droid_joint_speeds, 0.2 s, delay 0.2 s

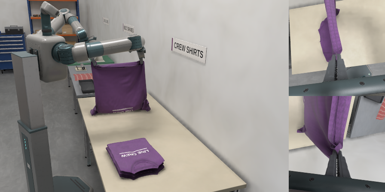R joints 100 30 -104 81 -87 43 -98, 828 -85 1263, 49 43 -76, 32 73 61, 4. L joints 123 30 -112 140 -96 64 87, 462 80 1266, 32 -14 -94, -40 -92 0, 3. Torso joints 921. Base. Camera -696 -1799 1750, 64 70 -33, 74 -67 1

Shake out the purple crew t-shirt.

[-0.08, 0.16, -0.04, 0.10, -0.01, -0.05, -0.11, 0.96, -0.16, -0.30, -0.03, -0.06, -0.14, 0.01, 0.27, 0.96, -0.003, 0.000, 0.000, 0.00]
